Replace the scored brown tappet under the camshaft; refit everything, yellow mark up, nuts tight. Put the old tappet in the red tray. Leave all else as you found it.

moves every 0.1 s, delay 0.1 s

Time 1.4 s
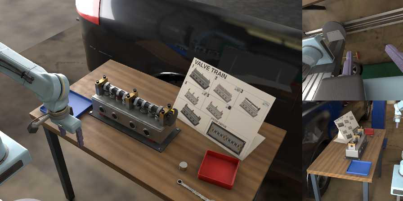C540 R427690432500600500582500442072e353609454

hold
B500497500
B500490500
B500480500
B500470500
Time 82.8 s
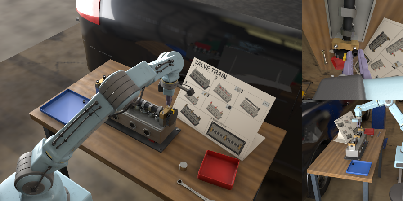C540 R518711497500600500526500597012e476640430

hold
R498495501500503500500
R493481503500508500500
R482475508500513500500
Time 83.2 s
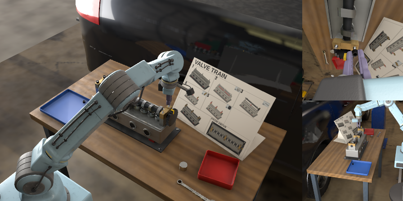C540 R517709498500600500529500596012e476640430

R464483517500517500500
R449495524500519500500e479485510
R443500526500519500500e479487512
R443502525500519500500
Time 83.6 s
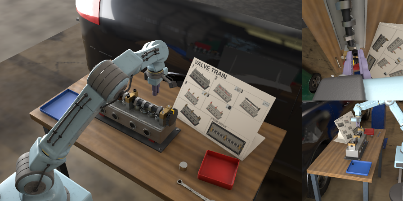C540 R500703506500600500553500585012e468633433

R444502526500519500500
R444502526501519500500
R443502526501519500500
R443502526500519500500
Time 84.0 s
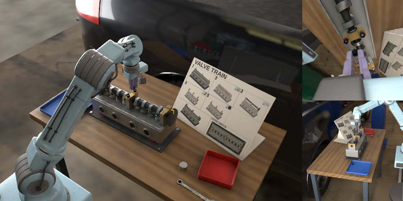C540 R476704517500600500575500567012e458628440

R444501527500519500500e480498522
R444501526500519500500
R444502526500519500500
R443502527500519500500
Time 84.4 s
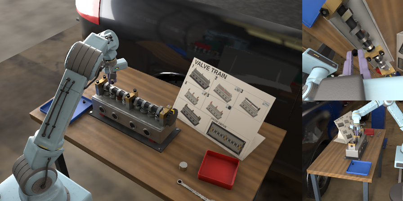C540 R451705528500600500590500543012e449627450

R444502527501519500500
R445504526501520500500
R446509526500521501500
R449518525500523501500e479515531
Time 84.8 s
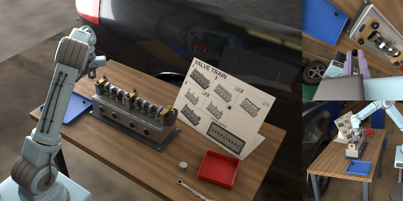C540 R424707541500600500599500510012e435630465

R454530522501524500500e481519531
R463541518501525500500
R474551514500525500500
R485556509500523500500
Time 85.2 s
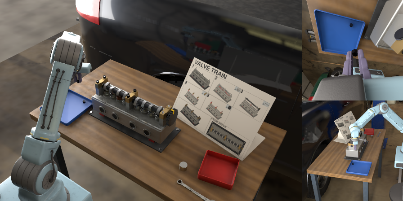C540 R409721549500600500598500478012e429636475

R493559504501521500500
R498558502501519500500
R501552501500516500500
R501541500500512500500
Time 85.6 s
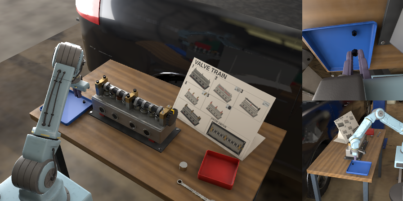C540 R406746551500600500586500450012e425647486

R500529499500506500500
R500517500
R500507500
hold
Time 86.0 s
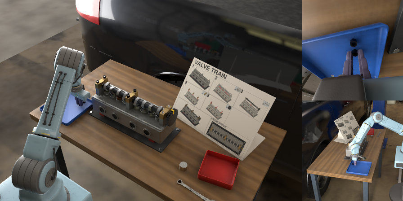C540 R406757551500600500582500443012e424654491

R501502500500500500500
hold
R501502500500501500510
hold
R500502500500500500500
hold
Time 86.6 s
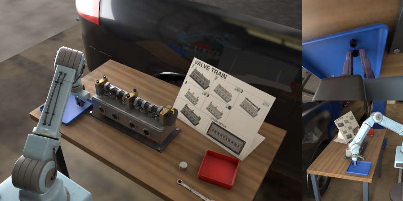C540 R406758551500600500582500442022e424654491

R500497500e504499499
R499491500
R499482501500506500500
R500472502500522500500
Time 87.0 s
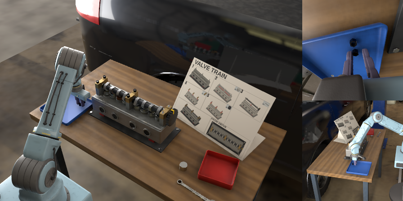C540 R406755551500600500581500441022e425652490

R503464503500537500500
R504459503500545500500
R503458502500547500500
R504457501501548500500e488479484
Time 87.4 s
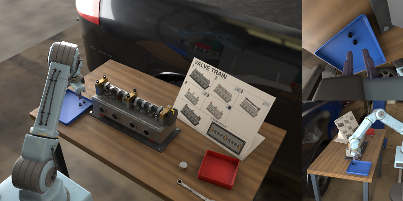C540 R407742552500600500546500411022e421645485

R505456500501549500500e489481484
R506457499500549500500e488483485
R506460499500548500500e488484486
R510464497500548500500
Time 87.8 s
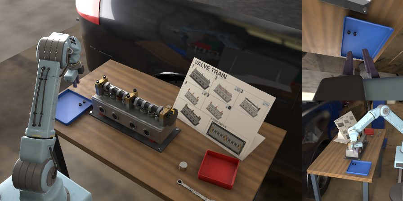C540 R409722552501600500474500404022e415637478

R516470495500547500500
R522475492501548500500
R528482490501548500500
R534488488500548500500
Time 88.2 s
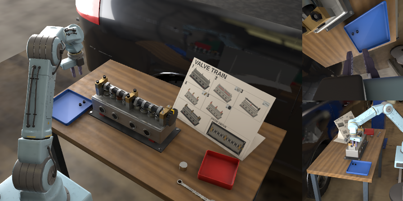C540 R415709550501600500416500446022e411631473

R538493487500548500500
R540496486500547500500
R536500486500546500500
R526508490501542500500
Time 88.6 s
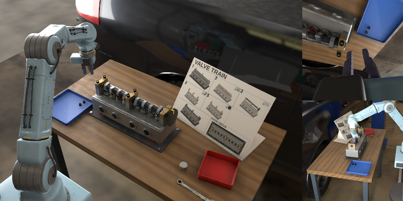C540 R431705544500600500401500515022e412628469

R514514494501532500500e489503505
R505515497500516500500e487505508
R501512499e492504506
R501506500
